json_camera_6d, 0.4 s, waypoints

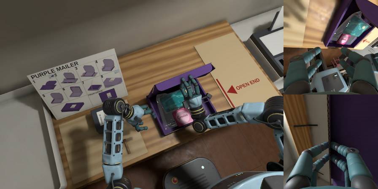R 200 -70 857, -35 -93 -8, -17 -2 99, 0, tips 19 -9 130, 19 4 129, -19 5 128, -19 -8 131. L 26 118 879, 59 33 74, 58 -81 -10, 48, tips 19 32 131, 19 -32 131, -19 -32 131, -19 32 131. Base. Camera 1030, 0 -38 -93
{"right": {"position": [0.200, -0.070, 0.857], "rotation": [0.920, -0.362, 0.150, -0.168, -0.020, 0.986], "gripper": 0.000, "thumb": [0.019, -0.009, 0.130], "index": [0.019, 0.004, 0.129], "middle": [-0.019, 0.005, 0.128], "ring": [-0.019, -0.008, 0.131]}, "left": {"position": [0.026, 0.118, 0.879], "rotation": [-0.565, -0.487, 0.665, 0.577, -0.810, -0.104], "gripper": 0.048, "thumb": [0.019, 0.032, 0.131], "index": [0.019, -0.032, 0.131], "middle": [-0.019, -0.032, 0.131], "ring": [-0.019, 0.032, 0.131]}, "base": [0.000, 0.000, 0.000]}

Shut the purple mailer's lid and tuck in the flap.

{"right": {"position": [0.220, -0.014, 0.834], "rotation": [0.923, -0.360, 0.137, -0.071, 0.191, 0.979], "gripper": 0.000, "thumb": [0.019, 0.010, 0.120], "index": [0.019, -0.020, 0.113], "middle": [-0.019, -0.018, 0.113], "ring": [-0.019, 0.021, 0.112]}, "left": {"position": [0.026, 0.117, 0.880], "rotation": [-0.565, -0.487, 0.666, 0.577, -0.810, -0.103], "gripper": 0.048, "thumb": [0.019, 0.033, 0.131], "index": [0.019, -0.032, 0.131], "middle": [-0.019, -0.032, 0.131], "ring": [-0.019, 0.032, 0.131]}, "base": [0.000, 0.000, 0.000]}
